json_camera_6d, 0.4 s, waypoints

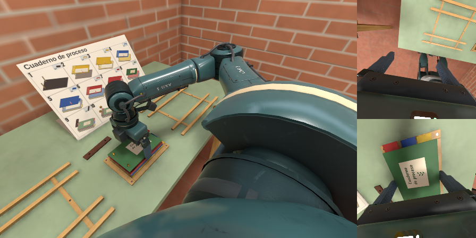R -147 92 523, -1 71 71, 81 42 -41, 109. L -390 209 -9, 0 73 68, 59 -55 59, 110. Base. Head -54 43. Camera 469, 0 -73 -68
{"right": {"position": [-0.147, 0.092, 0.523], "rotation": [0.584, -0.568, 0.580, 0.811, 0.419, -0.407], "gripper": 0.109}, "left": {"position": [-0.390, 0.209, -0.009], "rotation": [-0.805, -0.404, 0.434, 0.593, -0.549, 0.589], "gripper": 0.110}, "base": [0.000, 0.000, 0.000], "head": [-0.936, 0.750]}

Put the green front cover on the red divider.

{"right": {"position": [-0.147, 0.092, 0.523], "rotation": [0.584, -0.568, 0.580, 0.812, 0.420, -0.406], "gripper": 0.110}, "left": {"position": [-0.390, 0.209, -0.009], "rotation": [-0.805, -0.404, 0.434, 0.593, -0.549, 0.589], "gripper": 0.110}, "base": [0.000, 0.000, 0.000], "head": [-0.936, 0.750]}
